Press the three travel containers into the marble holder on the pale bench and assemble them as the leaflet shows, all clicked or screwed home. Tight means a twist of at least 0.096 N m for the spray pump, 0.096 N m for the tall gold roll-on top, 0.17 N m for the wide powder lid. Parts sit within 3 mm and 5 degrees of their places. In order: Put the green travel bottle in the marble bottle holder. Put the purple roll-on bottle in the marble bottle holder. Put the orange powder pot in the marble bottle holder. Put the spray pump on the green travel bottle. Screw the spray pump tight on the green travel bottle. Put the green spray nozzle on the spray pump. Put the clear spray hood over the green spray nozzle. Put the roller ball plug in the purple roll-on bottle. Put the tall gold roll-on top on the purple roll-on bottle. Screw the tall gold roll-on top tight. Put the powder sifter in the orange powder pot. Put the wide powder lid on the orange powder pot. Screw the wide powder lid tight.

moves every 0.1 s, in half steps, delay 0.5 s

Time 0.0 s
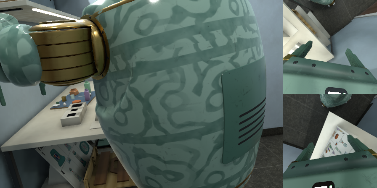C516 R490541469499600500426500433110e553494505 L399543419500600500425500434110e386502348

hold
R511500512500508500500
R527504530500520500500
R548506552500534500500 L503498500
R564508573500548500500
R576510584500556500500
R582512586500560500500
R585512583501560498500
R589510578501560498500
R594510575501560498500
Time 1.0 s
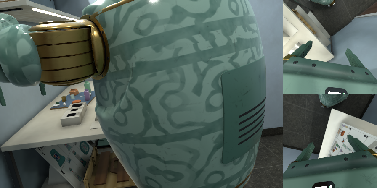C516 R497542478499600500414499448110e562496505 L399543419500600500425500434110e386502348

R599512569501560498500
R604512562501560498500
R608512555501560498500
R611512547501560498500
R613512539501560498500
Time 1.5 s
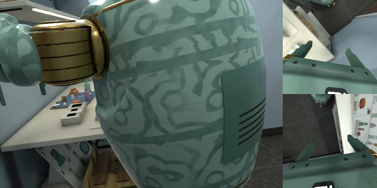C516 R523545503499600500400499507110e595502495 L399543419500600500425500434110e386502348

R615512530501560498500
R617512521501560498500e549518437
R621512514501560498500
R620512505498560499500
R620510495498560499500
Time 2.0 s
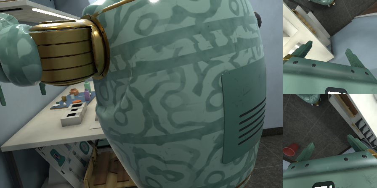C516 R549549516499600500416499555110e610506482 L399543419500600500425500434110e386502348

R620510490500560497500e532514430
R619510481501560498500e526520431
R617510474501560498500e522512433
R614508469500558497500e517508439
R608506467500556497500e513508443
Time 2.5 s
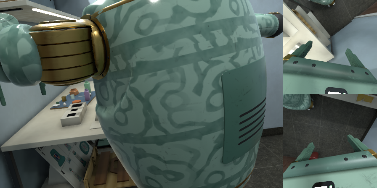C516 R581552520499600500459500591110e623509464 L399543419500600500425500434110e386502348

R588506469500546500500e508508455
R563504477500534500500e505506465
R537502486500520497500e502502481
hold
hold
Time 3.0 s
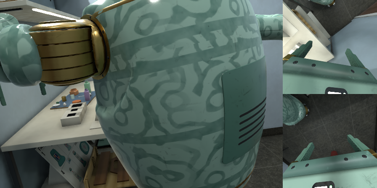C516 R613555514500600500513500599110e630513446 L399543419500600500425500434110e386502348

R500500500500500500500
B500499501
B499498503
B498496506
B497493509
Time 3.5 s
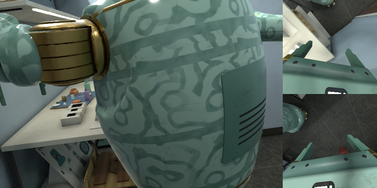C516 R624556510500600500535500594110e631514438 L399543419500600500425500434110e386502348

B497490512
B496488515
B495486518
B494484521
B493482525
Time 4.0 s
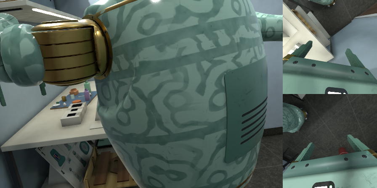C516 R624556511500600500534500594110e632514440 L400543418500600500426500433110e387502347

B492479527
B492477530
B491475532
B490473535
B490471538
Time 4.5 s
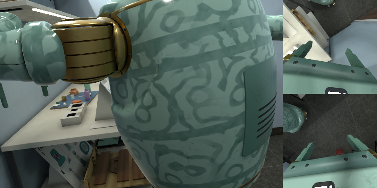C516 R622556521500600500528500596110e634514449 L404543412500600500431500428110e395502342

B489469540
B488467542
B488465545
B488464547
B487462549
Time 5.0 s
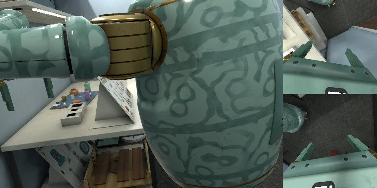C516 R616556538500600500516500599110e637514467 L413543403500600500440500420110e412502333

B487460551
B486459552
B486458554
B486457556
B485456557
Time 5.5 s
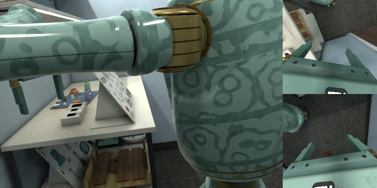C516 R605556559500600500499500600110e637514492 L427543393500600500454500411110e438502323

B485454558
B485453560
B484453561
B484452562
B484452562
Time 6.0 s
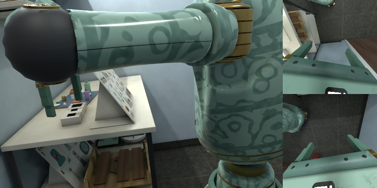C516 R586556583500600500478500598110e632514524 L447543384500600500473500404110e470502318

B484451563
B484451563
B484450563
B484450563
B484451564
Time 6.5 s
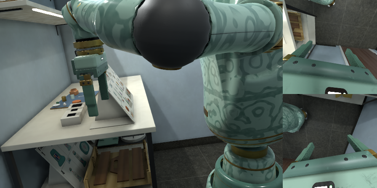C516 R561556604500600500457500590110e618514556 L470543378500600500496500400110e508502319

B484451564
B484451563
B484451562
B484452562
B484452561
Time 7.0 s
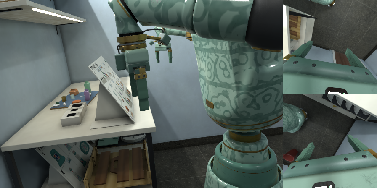C516 R529556620500600500436500577110e597514587 L495543379500600500520500402110e546502330

B484453560
B485454559
B485455558
B485456557
B486457555
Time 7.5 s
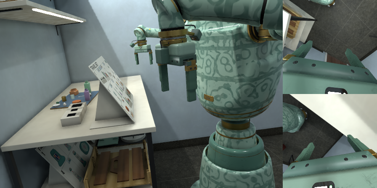C516 R495556627500600500420500560110e568514611 L519543385500600500543500410110e580502350

B487459553
B487460552
B487461550
B487463548
B487465546
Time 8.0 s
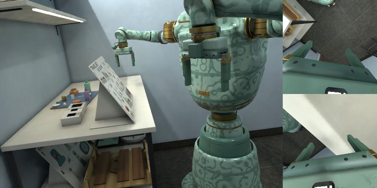C516 R463556626500600500409500541110e538514627 L540543395500600500561500421110e607502375

B488466543
B489468541
B490470539
B490472536
B490474534
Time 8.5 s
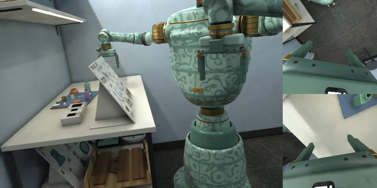C516 R436556620500600500403500523110e509514635 L555543408500600500575500434110e625502401

B491476531
B492478528
B493480526
B494482523
B495485520
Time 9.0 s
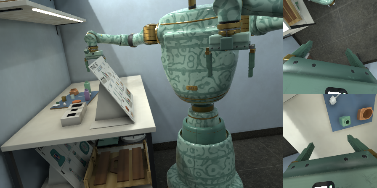C516 R416556612500600500400500508110e485514637 L565543419500600500584500446110e636502424

B495487517
B496489514
B497492511
B498494507
B498496504
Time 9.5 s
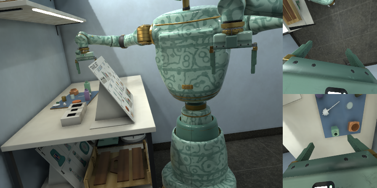C516 R403556604500600500400500498110e468514637 L571543428500600500589500455110e641502440

hold
hold
hold
hold
hold
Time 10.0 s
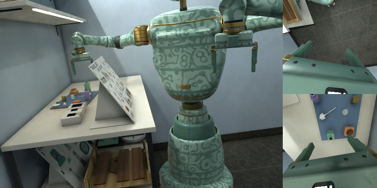C516 R398556601500600500400500494110e461514636 L573543432500600500591500459110e643502448

hold
R500500500 L501496502e501488502
R500502500e501496502 L501488502e503466505
Re499492503 L501476502e503450510
Re500488504 L501468502e504446512
Re500486504 L501466502e501446511
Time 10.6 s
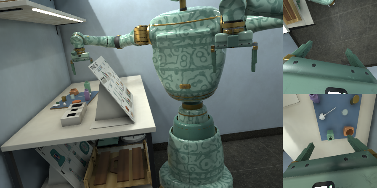C516 R398556601500600500400500494110e460514636 L573543432500600500591500459110e643502449

R502500499e500486504 L500470500e501450511
Re500486504 L499472498e500456509
R501498502e501488502 L500480500e499464507
R501498502 L500490500e500478504
Le499486503
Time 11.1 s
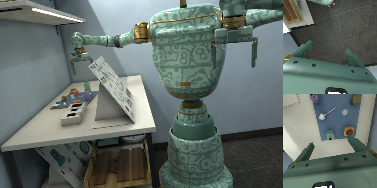C516 R398556601500600500400500494110e460512637 L573538432500600500591500459110e644492451

hold
hold
L501500502
hold
E493500
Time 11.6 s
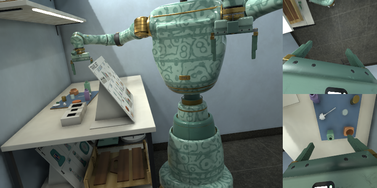C516 R398556601500600500400500494110e461509637 L573532432500600500591500459110e643482453

E471499
E439497
E405495
E378494
E363494
E361494
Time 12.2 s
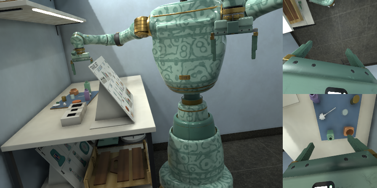C516 R398556601500600500400500494110e461509637 L573532432500600500591500459110e643481453

E374494
E399495
E434497
hold
hold
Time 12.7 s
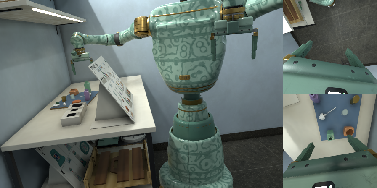C516 R398556601500600500400500494110e461509638 L573532432500600500591500459110e643481453

hold
hold
hold
hold
R501512514500504500460
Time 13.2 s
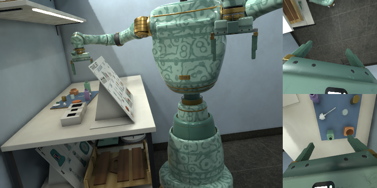C516 R398556601500600500400500494110e461509638 L573532432500600500591500459110e643481453

R500526526500508500460e513500509
R500540522500508500460
R501548512500508500482
R500550506500508500500
R500552502500506500500
R502552500e502512498
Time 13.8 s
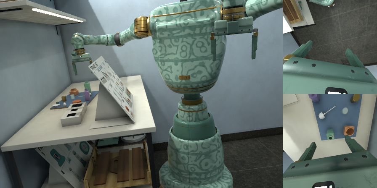C516 R398558603500600500400500496080e461510638 L573532432500600500591500459110e643481453

R502550500500500500488
R500542502
R500532500
R502518500
hold
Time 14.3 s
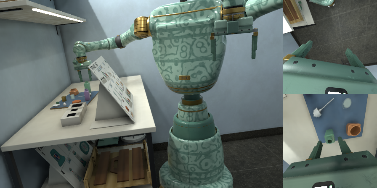C516 R398571605500600500400500502052e463513638 L573532432500600500591500459110e643481453

hold
R500498500500500502460
hold
hold
hold
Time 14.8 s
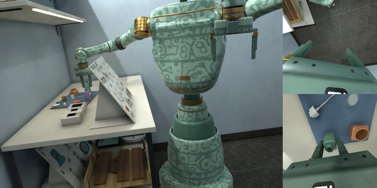C516 R398580605501600500400501502040e463516637 L573532432500600500591500459110e643482453

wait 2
R498470496
R495442488e490474501
R488432455e471476488
R481436420500498498500e452478472
R479450394500496498500e437480457
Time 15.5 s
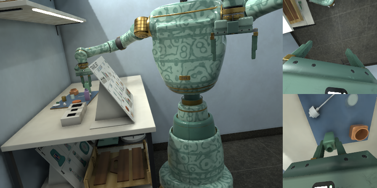C516 R398580605500600500400500502033e463516637 L573532432500600500591500459110e643482453

R480464384500496500500e432480446
R484476380e433484438
R488482377498498500500e435482432
R492486375498496500500e442482429
R496490375
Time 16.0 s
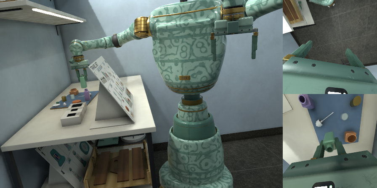C516 R394565590500600500400500501033e453510632 L573532432500600500591500459110e643481453

R500492376500496502500
R504496378
R506496378498496502500
R510498376
R516500377498496500500
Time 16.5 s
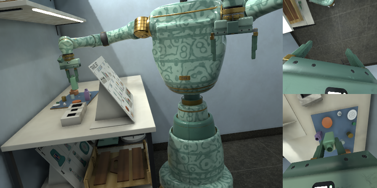C516 R392560559501600501400501498033e439506617 L573532432500600500591500459110e643482453

R520502377498496500500
R524502378
R530504380498498502500
R534510384498496502500
R535516397
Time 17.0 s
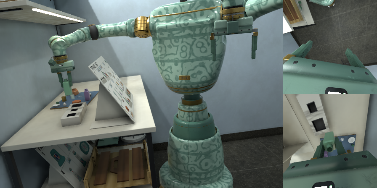C516 R394560522500600501400500494033e426491585 L573532432500600500591500459110e643481453

R528520426
R520520457
R509512483
hold
R500500502
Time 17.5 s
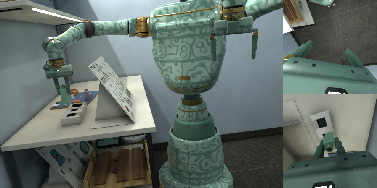C516 R402562493500600501400500492033e426489561 L573532432500600500591500459110e643481453

R500500502500498500500
hold
hold
hold
hold
